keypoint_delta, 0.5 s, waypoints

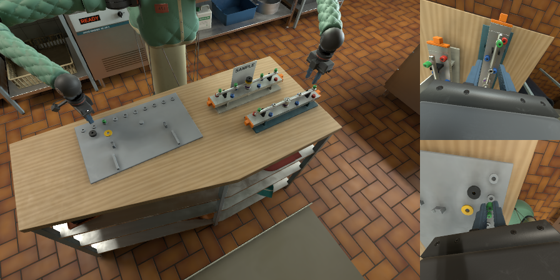R -505 870 666, 1 100 0, -75 0 67, 14. L 522 770 874, 0 100 0, 48 0 -88, 36. Base. Camera 938, 4 84 55, 100 -5 0

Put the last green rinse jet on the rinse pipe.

R511441411486500507512500492 L376488475502500497498499505 B500500500
